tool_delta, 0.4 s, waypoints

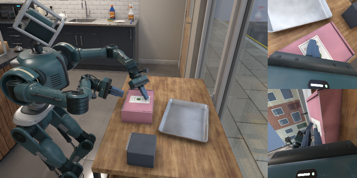R -69 542 935, 94 30 -13, -30 95 4, 12. L 70 570 942, 44 73 -53, -77 0 -64, 0. Base. Camera 662, 0 48 88, 100 0 0

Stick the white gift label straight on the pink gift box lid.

R592475517501500500548 L477527481500500500500 B500500500
